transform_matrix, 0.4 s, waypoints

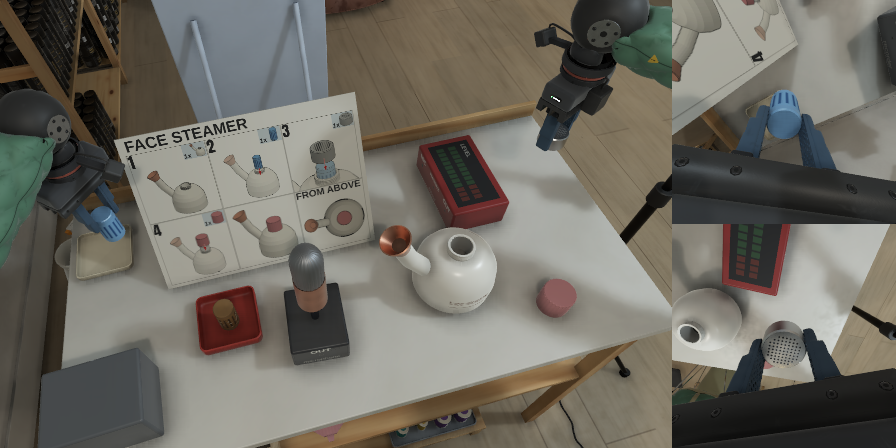R 766 -118 255, 0 0 -100, 62 -78 0, 44. L 687 641 192, 0 0 -100, -88 47 0, 34. Base. Camera 204 240 824, 58 1 -82, -3 -100 -3
right matrix: 0.783 0.621 -0.001 0.766 0.621 -0.783 -0.003 -0.118 -0.003 0.002 -1.000 0.255; gripper: 0.044
left matrix: -0.466 -0.885 0.004 0.687 -0.885 0.466 0.002 0.641 -0.003 -0.003 -1.000 0.192; gripper: 0.034
base: 0.000 0.000 0.000

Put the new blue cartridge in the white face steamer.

right matrix: 0.783 0.621 -0.001 0.767 0.621 -0.783 -0.003 -0.118 -0.003 0.002 -1.000 0.255; gripper: 0.034
left matrix: -0.466 -0.885 0.000 0.654 -0.885 0.466 -0.001 0.500 0.001 0.000 -1.000 0.247; gripper: 0.025
base: 0.000 0.000 0.001
